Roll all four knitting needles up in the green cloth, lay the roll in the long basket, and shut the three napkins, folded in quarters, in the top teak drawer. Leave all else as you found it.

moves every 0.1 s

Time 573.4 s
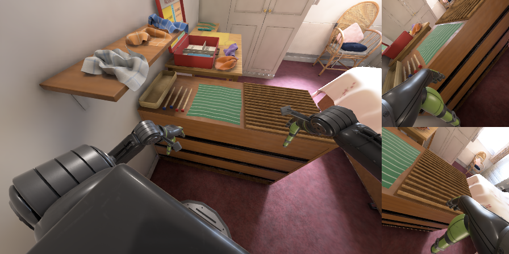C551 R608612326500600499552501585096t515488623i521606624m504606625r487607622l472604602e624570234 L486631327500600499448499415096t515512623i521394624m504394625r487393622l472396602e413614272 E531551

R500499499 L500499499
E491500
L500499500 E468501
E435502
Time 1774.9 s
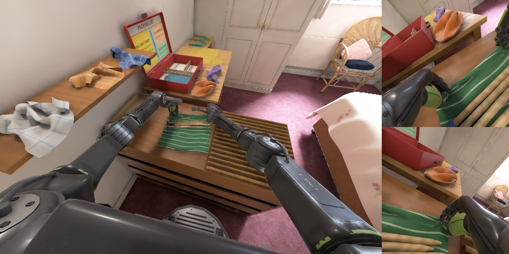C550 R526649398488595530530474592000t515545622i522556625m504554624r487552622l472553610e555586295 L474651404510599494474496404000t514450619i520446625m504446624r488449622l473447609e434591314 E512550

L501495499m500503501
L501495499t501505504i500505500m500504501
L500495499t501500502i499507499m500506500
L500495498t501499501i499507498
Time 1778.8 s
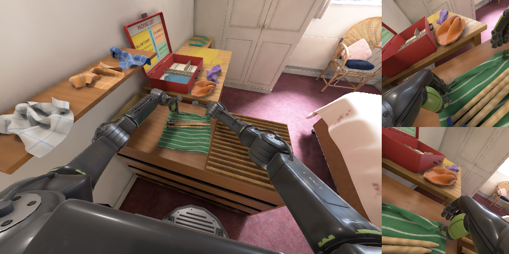C550 R525644398485596525531481593019t515530625i521564625m504564625r487564622l473567609e557583296 L476646401514599493478496403009t513466623i523443628m502441626r488442622l472439609e431591313 E512550

R499493498498499502500t500501500i500499500m500499500r500499500l500499500 L503496495499498498500t501500501i499494500
R497496498497499502500 L503497494499498498500t501500501m501500499
R496498498496498502500t500502499m501500500r500498500l500498500 L504498494499498497500i499501498
R493499497495496503500t501506498i500497499m500499499r500499500 L505499495498498497500t501499500i499503498m502501499
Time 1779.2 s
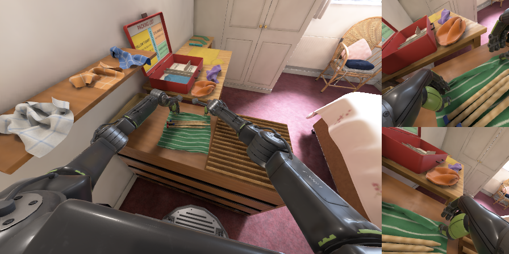C550 R523643398482596519529487595017t515532624i521563625m504563625r487563622l473565609e556582296 L477645399518598491481495402011t514466624i522440626m503441625r488441622l472439609e429592312 E512550

R492500496495495503500t500501500i500499500m500500501r500498500l500498500 L505499495497498498500t501499500
R489501495494494503500t500504499i500498499m500499500 L506498494497498498500m501500500
R489500495494494503500t500500501i500498501m500497501r500498500l500498500 L505498494497498498500
R491499496495495503500t500503499i500498499m500499499 L504499494496498498500
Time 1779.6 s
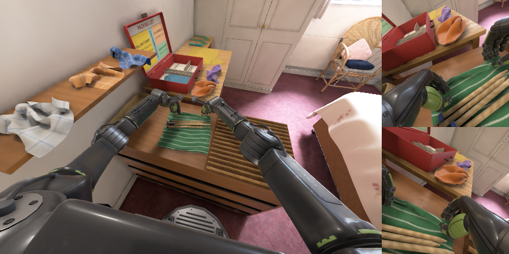C550 R518644396476597508521497598011t515535624i521560625m504561626r487561622l473563609e549579297 L479645397521597487484490402009t515465624i521441625m504441625r488441622l472439609e430593311 E512550

R494500495496497502500t500499501i500499500m500498500e465483501 L504499495497498498500
R497500495t500505498i500497499m500498499e475488500 L503499497
Rt500499501i500500501m500498501e491496500
Rt500505499i500499500m500499500
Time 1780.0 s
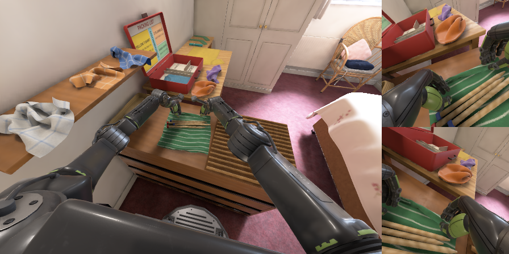C550 R517645396474596505519500598008t515536624i521559625m504559625r487560622l473563609e540575298 L480646396523596485485489402009t515465624i521441625m504441625r488441622l472439609e431593311 E512550

R502498497500499500500t500497501i500501500
Ri500501500
hold
hold
hold
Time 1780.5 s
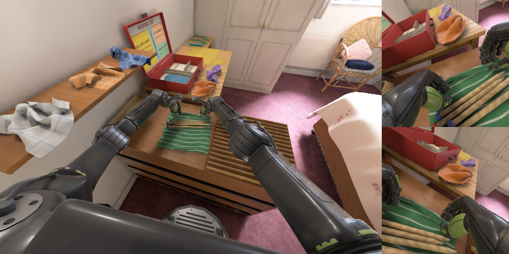C550 R517645396474596505518500598010t515534624i521560625m504559625r487560622l473563609e540575298 L480646396523596485485489402009t515465624i521441625m504441625r488441622l472439609e430593311 E512550

Re494498500
hold
R501497498e494499500
R501498498e497501500
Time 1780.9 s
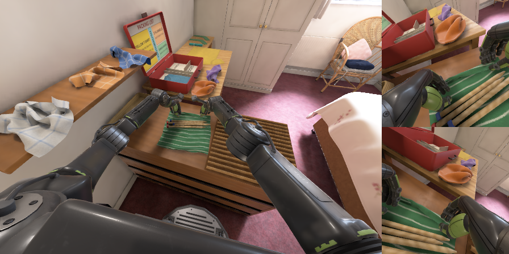C550 R517644396474596505518500598010t515534624i521560625m504559625r487560622l473563609e538573298 L480645396523596486485489402009t515465624i521441625m504441625r488441622l472439609e430593311 E512550

Re500502500
hold
hold
hold
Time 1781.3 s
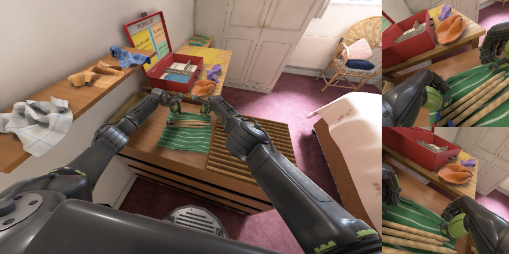C550 R517643396474596505518500598010t515534624i521560625m504559625r487560622l473563609e538573298 L480644397523596485485489402009t515465624i521441625m504441625r488441622l472439609e430593312 E512550

B502500500
B508499500
B517498500
L502500501499500500500 B519498500
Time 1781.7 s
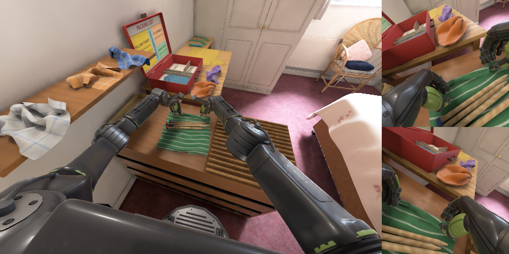C550 R516640399474596505517500599010t515534624i521560625m504559625r487560622l473563609e538570302 L479641399523596486486489402009t515465624i521441625m504441625r488441622l472439609e430590315 E512550

B513499500
L500498498
hold
hold
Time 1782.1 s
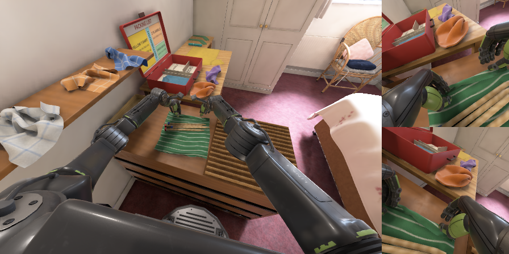C551 R517646391474596505519500598010t515534624i521560625m504559625r487560622l473563609e538575293 L481647392523596485484488402009t515465624i521441625m504441625r488441622l472439609e430595308 E512550

hold
hold
hold
hold
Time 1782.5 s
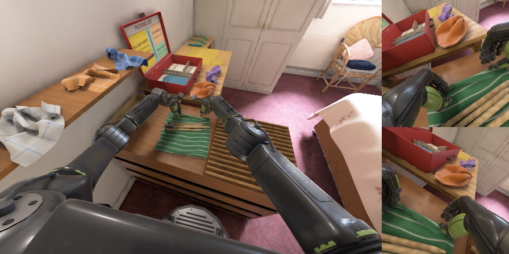C551 R518647392474596505519500598010t515534624i521560625m504559625r487560622l473563609e539576294 L482647393523596484484488402009t515465624i521441625m504441625r488441622l472439609e431595309 E512550

hold
hold
R501498497
hold
